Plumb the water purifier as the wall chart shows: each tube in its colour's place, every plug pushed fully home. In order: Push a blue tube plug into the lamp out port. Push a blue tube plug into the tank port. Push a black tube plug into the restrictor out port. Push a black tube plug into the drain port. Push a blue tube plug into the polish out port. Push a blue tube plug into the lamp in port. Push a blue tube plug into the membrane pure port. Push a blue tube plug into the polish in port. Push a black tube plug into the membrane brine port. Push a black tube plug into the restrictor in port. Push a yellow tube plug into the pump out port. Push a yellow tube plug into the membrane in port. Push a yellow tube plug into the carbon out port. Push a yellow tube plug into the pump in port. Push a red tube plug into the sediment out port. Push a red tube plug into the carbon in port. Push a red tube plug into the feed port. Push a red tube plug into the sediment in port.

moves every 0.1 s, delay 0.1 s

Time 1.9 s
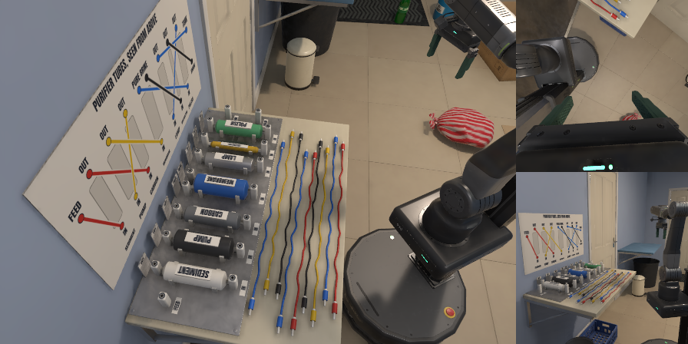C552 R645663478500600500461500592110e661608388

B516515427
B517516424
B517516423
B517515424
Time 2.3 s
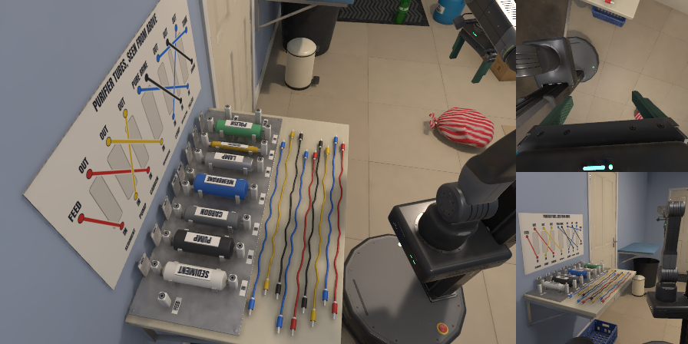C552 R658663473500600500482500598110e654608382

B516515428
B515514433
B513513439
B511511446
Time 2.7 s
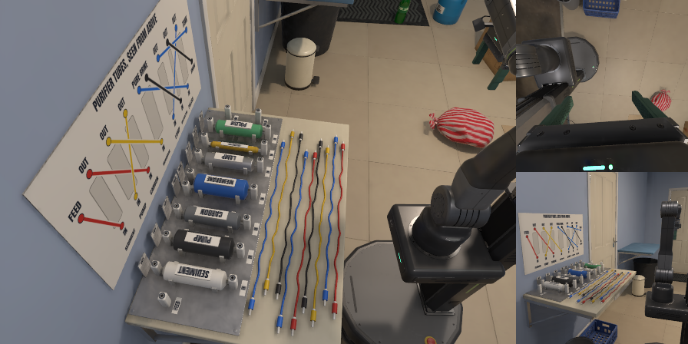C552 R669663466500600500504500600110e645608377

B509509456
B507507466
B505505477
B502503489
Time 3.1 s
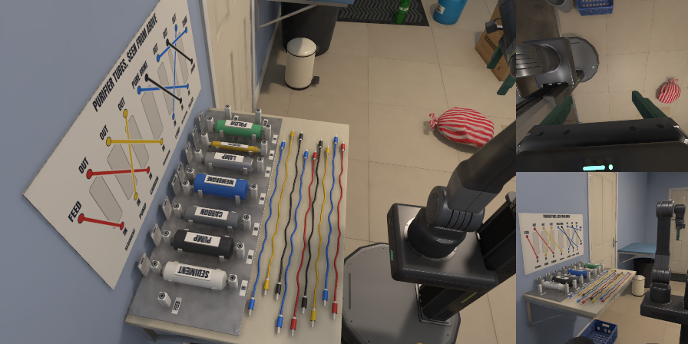C552 R675663460500600500517500599110e640608375

hold
hold
hold
hold
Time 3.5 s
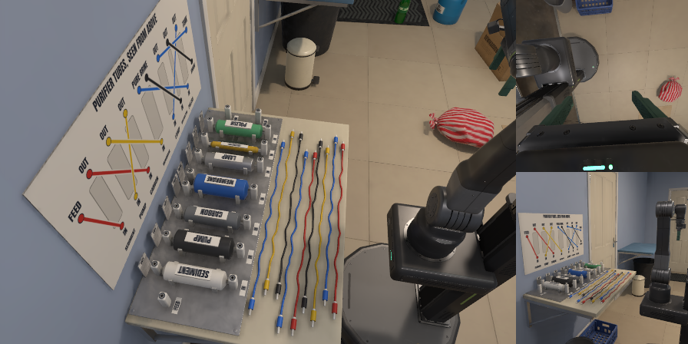C552 R676663460500600500518500598110e639608375

hold
R499503499
R499509499e500509500
R499517500e500518500
R499523500e500522500
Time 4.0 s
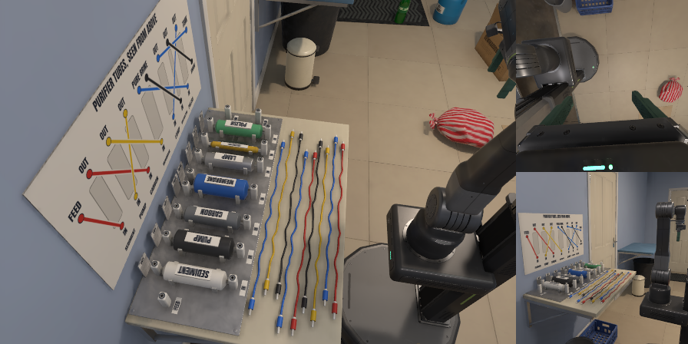C552 R675666460500600500518500598110e639610375

R499525500e500521500
R499522499e500520500
R499519499e500520500
R500519499e500520500
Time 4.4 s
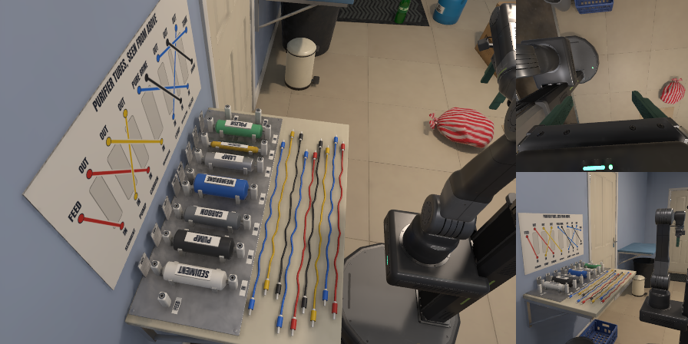C552 R675677460500600500518500598110e639619375

R500519499e500520500
R499517500e500520500
R499510500e500517500
hold
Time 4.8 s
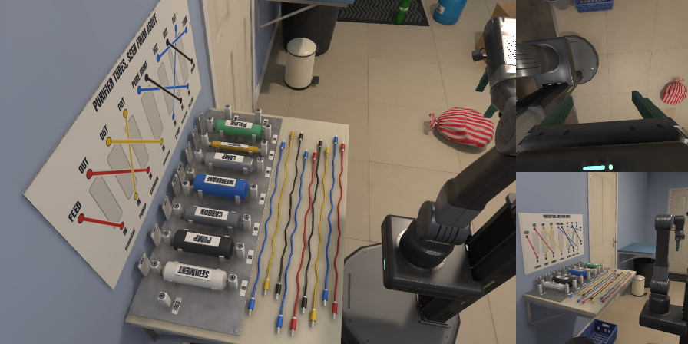C552 R675685460500600500518500598110e639628375

hold
R499500499
hold
hold
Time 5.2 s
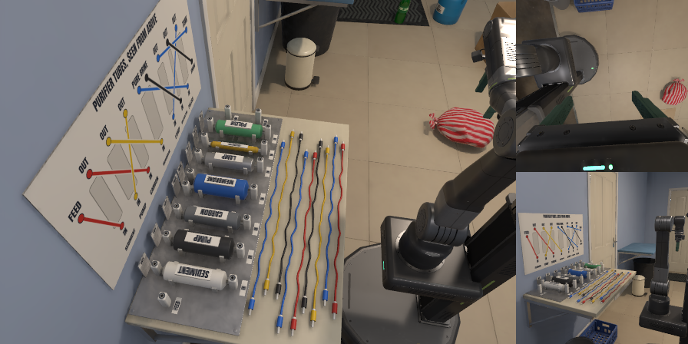C552 R675685460500600500518500598110e639630375

R487504500502496498460
R473508500503491496460
R461512499504488494460
R455515500505485492460
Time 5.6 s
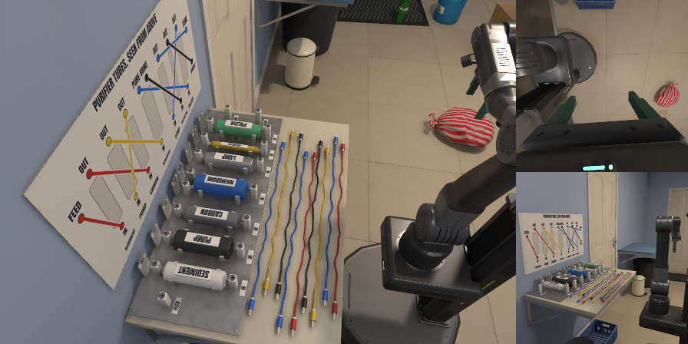C552 R668687460504600503509497600086e639630371

R451516500506484492460
R450517500506484493460
R449518500505484493480
R449518501505484493500
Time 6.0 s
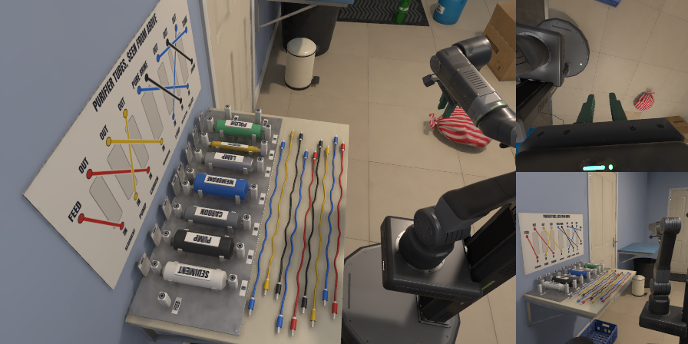C552 R647694460515598513484489598024e647632362

R449518501506484493500
R449517501506484492500
R448517501505483492500
R448518501505483493500
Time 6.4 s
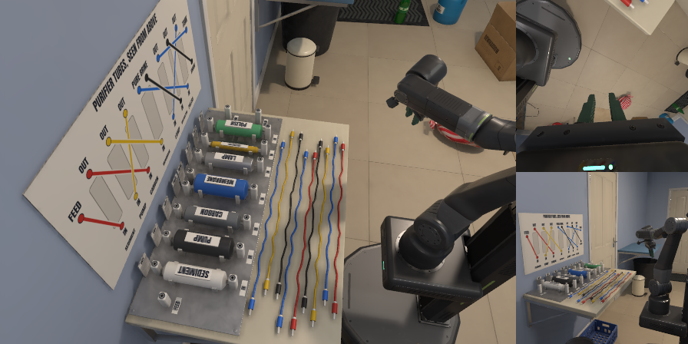C552 R624702461523594526459485590024e656632366

R448518501505484493500
R448517501505484493500
R448517501505484493500
R448517501505484493500
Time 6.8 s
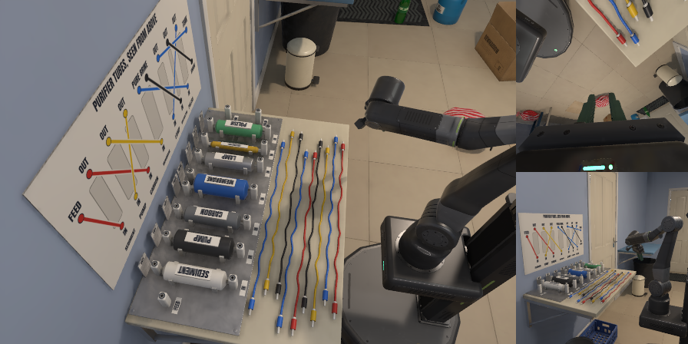C552 R602710461525589539436485576024e652630378

R448518502505483493500
R448518502506483493500
R448518502506484493500
R448518501505484492500
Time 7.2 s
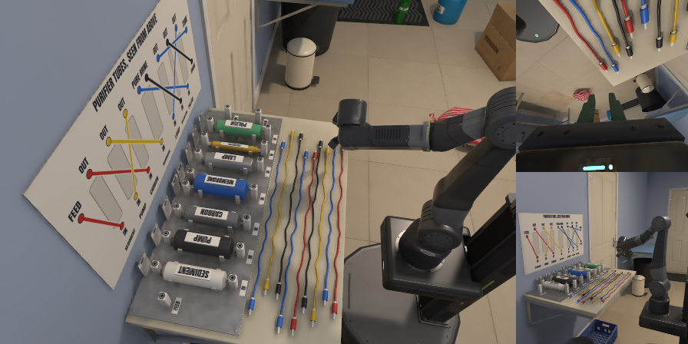C552 R579717462524582552418488556024e636630387

R448521501505483492500
R451523502505484493500
R457525502505485493500
R464526501504486494500
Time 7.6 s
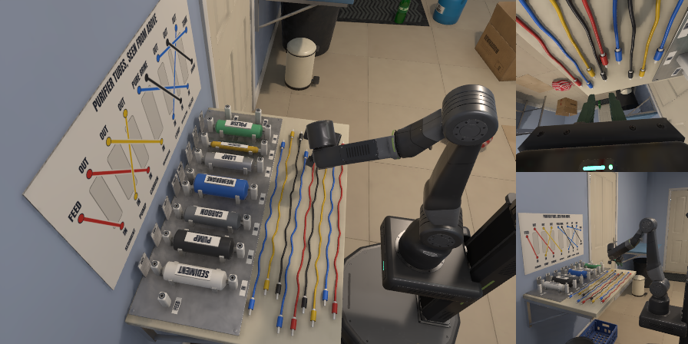C552 R557727463520575564406496534024e616633393

R477524501503490496500
R488520501502495498500
R496513501
R499505501500499500500
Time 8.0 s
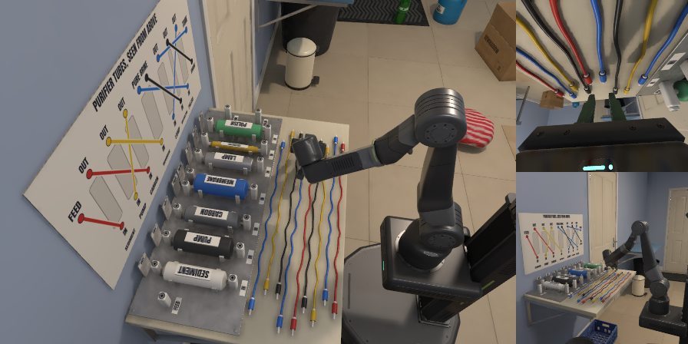C552 R548736463516571569403500523024e603637395

hold
hold
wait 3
R502499499
hold
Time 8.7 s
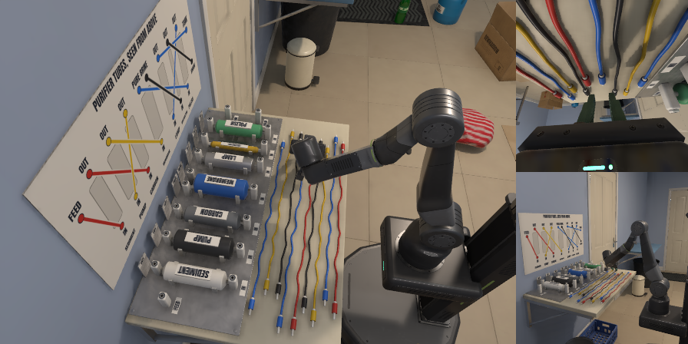C552 R547737463516571569402500522024e602637395

hold
hold
R500508500
R499516499500499500500
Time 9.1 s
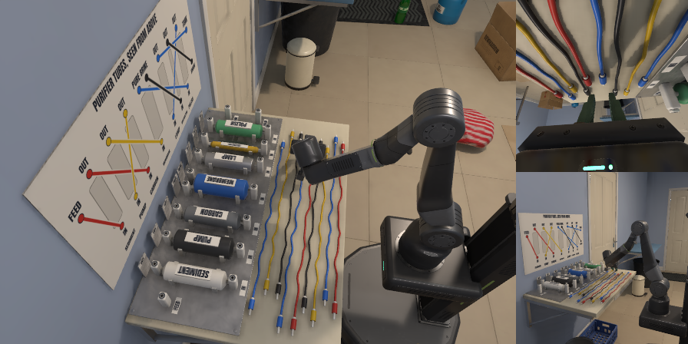C552 R548737463515571569402500522024e603637395

R500516499
R500513499
R501510499
R501508499
